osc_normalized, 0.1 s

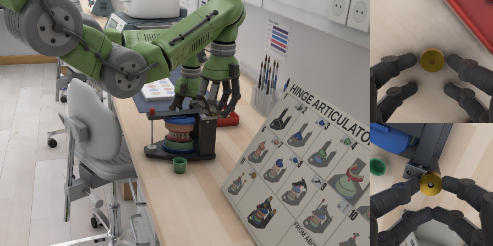R 523 -12 994, -1 0 -100, 93 36 -1, 18, tips 17 -17 147, 18 17 147, -18 7 143, -18 -5 142. L 521 219 866, 0 0 -100, 68 -73 0, 32, tips 19 24 147, 18 -24 147, -18 -23 147, -18 23 146. Base. Camera 150 -924 1396, 27 87 -41, 96 -28 4

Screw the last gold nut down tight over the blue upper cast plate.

[-0.008, 0.001, 0.000, -0.006, -0.011, -0.156, 0.94, 0.000, 0.000, 0.000, 0.000, 0.000, 0.000, 0.000, 0.000, 0.000, 0.000, 0.000, 0.000, 0.000, 0.000, 0.000, 0.000, 0.000, 0.000, 0.49, 0.000, 0.000, 0.000, 0.000, 0.000, 0.000, 0.000, 0.000, 0.000, 0.000, 0.000, 0.000, 0.000, 0.000, 0.000]
